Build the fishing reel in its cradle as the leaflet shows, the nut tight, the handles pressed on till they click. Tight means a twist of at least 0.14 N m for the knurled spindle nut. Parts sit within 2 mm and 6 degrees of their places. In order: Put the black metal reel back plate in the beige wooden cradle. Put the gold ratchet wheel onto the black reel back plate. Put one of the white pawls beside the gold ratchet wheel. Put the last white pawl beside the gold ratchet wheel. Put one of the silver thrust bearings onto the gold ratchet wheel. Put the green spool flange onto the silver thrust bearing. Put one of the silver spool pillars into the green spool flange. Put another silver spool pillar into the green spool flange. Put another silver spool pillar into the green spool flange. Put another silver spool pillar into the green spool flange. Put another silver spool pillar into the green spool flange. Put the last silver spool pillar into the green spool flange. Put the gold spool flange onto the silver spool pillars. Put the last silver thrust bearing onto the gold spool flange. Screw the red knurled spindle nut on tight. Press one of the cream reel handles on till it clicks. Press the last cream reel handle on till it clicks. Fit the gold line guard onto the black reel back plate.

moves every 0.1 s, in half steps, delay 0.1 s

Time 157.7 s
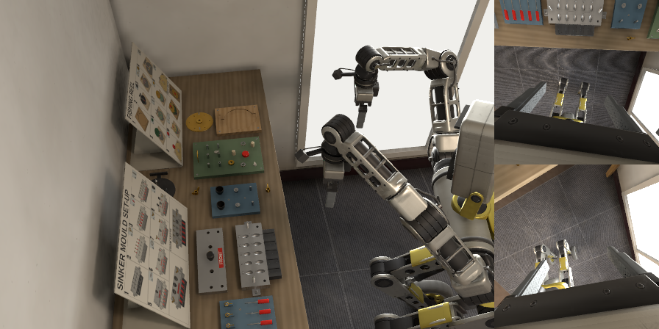C549 R580777537500600500510500599110e644748559 L545763450500600500510500600110e594743409

hold
R500496500 L500496500
R500488500e500488500 L500488500e500488500
R500476500e500474500 L500476500e500472498
R500464500e500462502 L500464500e500460498
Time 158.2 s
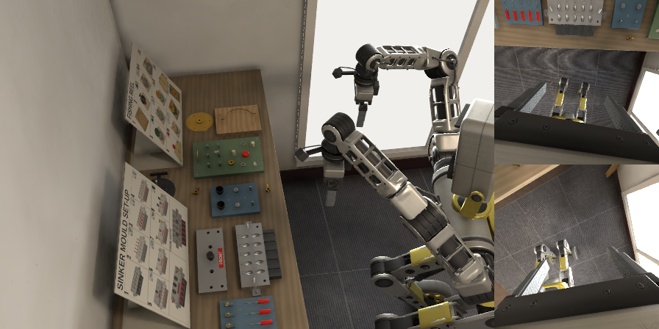C549 R580775537500600500510500599110e644747559 L545761451500600500510500600110e593742410

R500456500e500458500 L500454500e498458502
R500446500e499454496 L500446500e506456515
R500448500e499454496 L500450500e508456517
R500456500e500458498 L500454500e505456507
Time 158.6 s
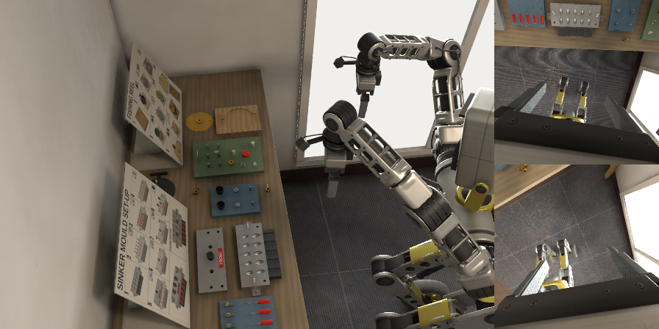C549 R580765537500600500510500599110e644737559 L545750450500600500510500600110e594733411

R500460500e500458500 L500458500e500458498
R500458500e500458500 L500458500e500458498
R500458500e500458500 L500458500e500458500
R500458500e500458500 L500458500e500458500
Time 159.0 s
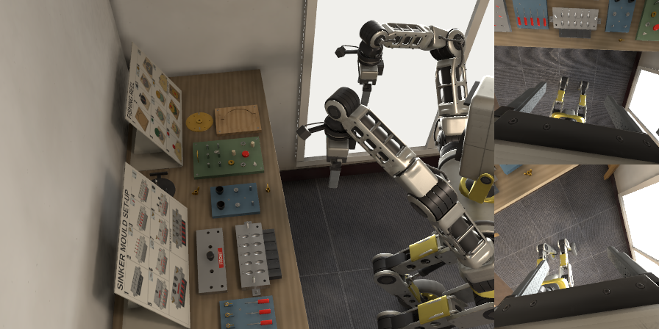C549 R580756537500600500510500599110e644728558 L545741450500600500510500600110e595723412

R500460500e500458500 L500460500e500458498
R500460500e500460500 L498460500e498460498
R500458500e500458500 L498458500e498458500
R500456500e500456500 L500456500e500456500
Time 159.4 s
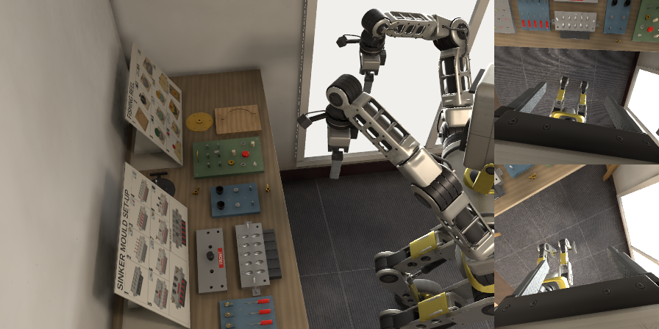C549 R580747537500600500510500599110e644719558 L545732450500600500510500600110e594714412

R500458500e500456500 L500456500e500456498
R500458500e500458500 L500458500e497458494
R500464500e500460502 L500464500e492460487
R500474500e501466504 L500474500e496462484
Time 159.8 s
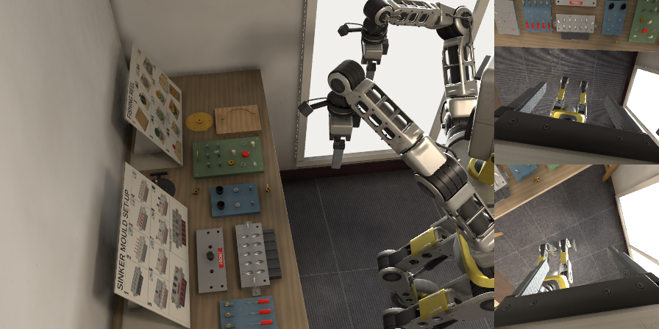C549 R580737537500600500510500599110e644709558 L545723450500600500510500600110e594705411

R500486500e501480504 L500486500e499476490
hold
hold
hold
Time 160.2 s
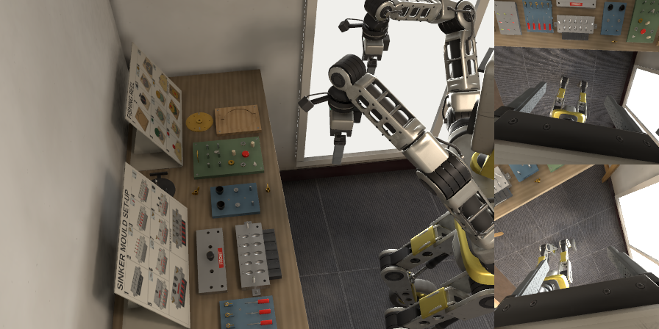C549 R580735537500600500510500599110e644705559 L545720450500600500510500600110e593700409

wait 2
R500500502
R503500508500504500500
R506502515502508502500
R510504525504512501500e519502503
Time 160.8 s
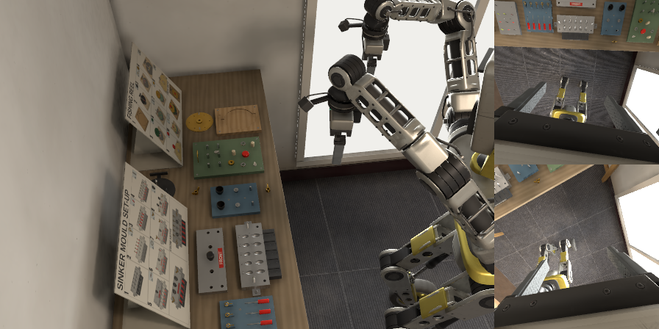C549 R580735538500600500511500599110e644705559 L545720450500600500510500600110e593700409

R513506533504516501500e525502503
R518508538505520503500e531504506
R521512546505522503500e536510509
R526516553505524503500e538512511
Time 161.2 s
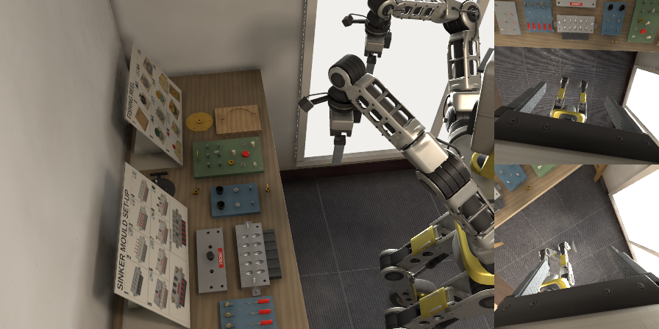C549 R583736544498600503523498597110e649706561 L545720450500600500510500600110e593700409

R530520556502528502500e540516510
R532524558502530502500e542520512
R536530557502532502500e544524514
R538538557502532502500e546528514
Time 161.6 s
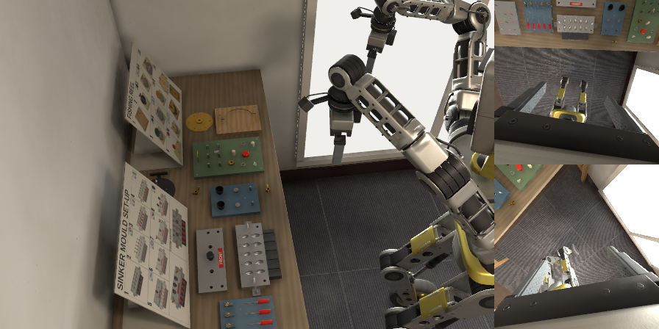C549 R589741556497600505542497591110e658710563 L545720450500600500510500600110e593700409

R540544555502532502500e546532514
R540550553500530500500e542538514
R539556547498530500500e540542514
R536562539496528499500e536546515
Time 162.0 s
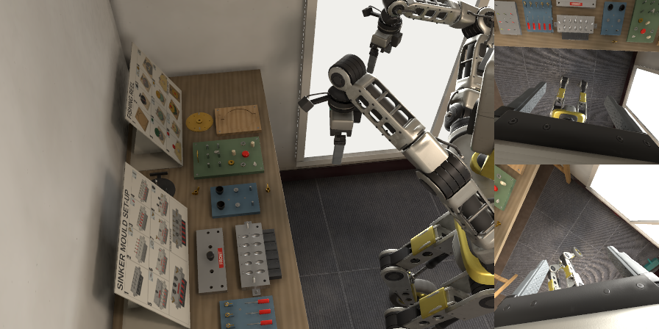C549 R598750568497600506562497578110e668717567 L545720450500600500510500600110e593700409

R531566530496526499500e531548516
R525572523496524499500e527550516
R522574513496520499500e520552515
R517574506495516497500e514556516
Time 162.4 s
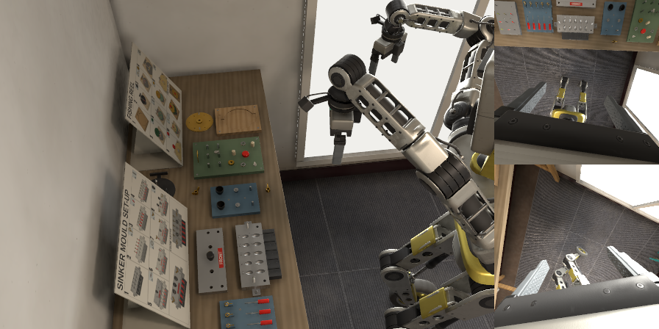C549 R604763575498600504575499566110e675728570 L545720450500600500510500600110e593700409

R510572499495514497500e508554515
R503568490496512499500e502550514
R498564484496508499500e498546512
R493560481498506498500e494548513
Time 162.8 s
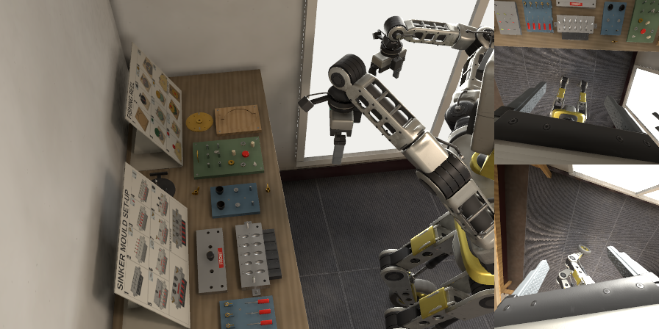C549 R607781575500600500583500555110e678740573 L545720450500600500510500600110e593700409

R490556475498504498500e488542512
R488550473e485536510
R488544473e487536510
R486538472e483530508
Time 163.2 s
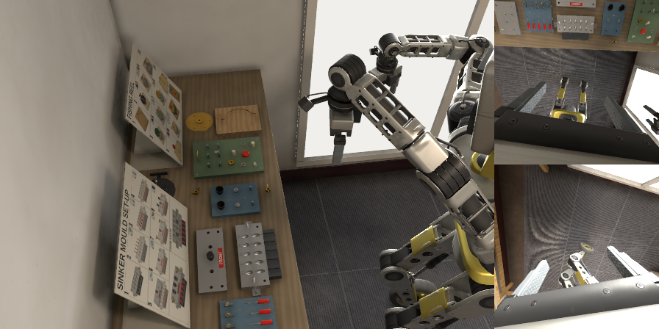C549 R605793570501600498585500553110e676749576 L545720450500600500510500600110e593700409

R486532472e483526508
R488528475502498500500e483520506
R487522478502496502500e487514506
R489518479e489512506
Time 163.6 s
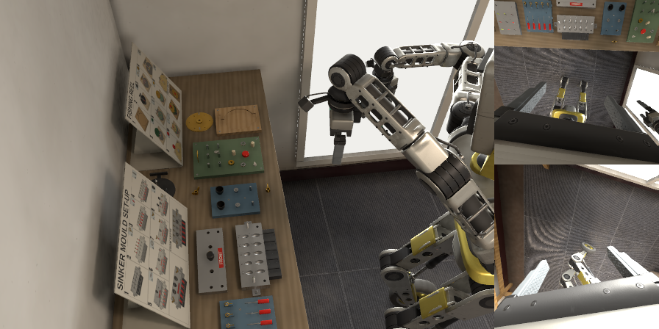C549 R602801564501600499585500553110e672754577 L545720450500600500510500600110e593700409

R492514485e491512505
R494510487500498502500e493508505
R495508491e494506503
R497506494e496504501
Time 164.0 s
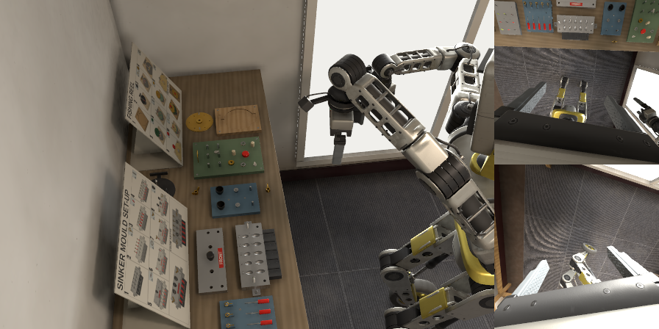C549 R600804560500600499584500555110e670757578 L545720450500600500510500600110e593700409

Re498502500
R500500500502500500500
hold
R500500500500500500500
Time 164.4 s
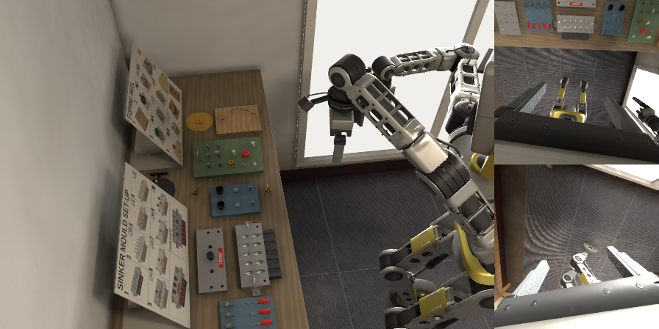C549 R600805560500600500584500555110e669757578 L545720450500600500510500600110e593700410

hold
B503500500
B512500499
B524500497
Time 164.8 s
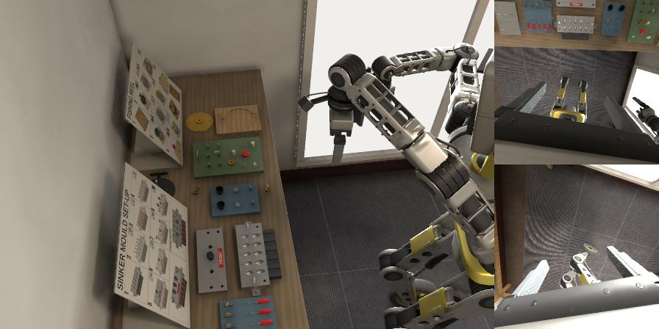C549 R599804560500600500584500555110e669757578 L545720451500600500510500600110e593700410

B536500496
B546500495
B554500495
B560500494
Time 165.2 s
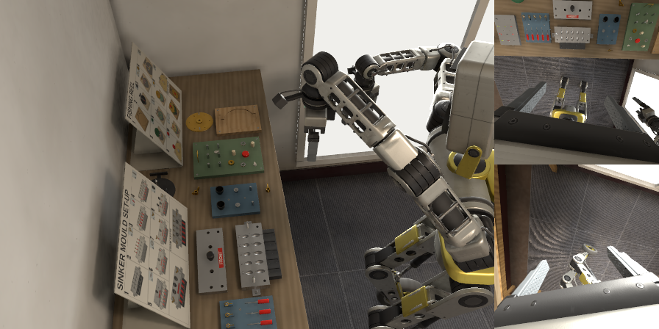C549 R584805562500600500584500554110e656757580 L528720454500600500511500599110e579700412

B564499494
B565499493
R500500500 B564499493
B560500494
